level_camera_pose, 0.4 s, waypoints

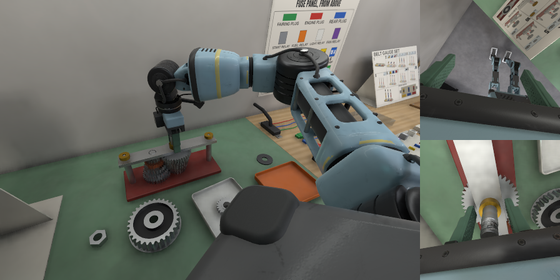R -111 366 490, 0 100 1, 40 1 -92, 49. L -414 94 -107, 0 100 0, 59 0 81, 110. Base. Head -54 36. Camera 492, 0 58 81, 100 0 0
R472591373500600501540501408049 L396523223500600500559500581110 B500500500 E500500

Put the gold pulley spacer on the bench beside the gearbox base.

R472591373500600501540501408005
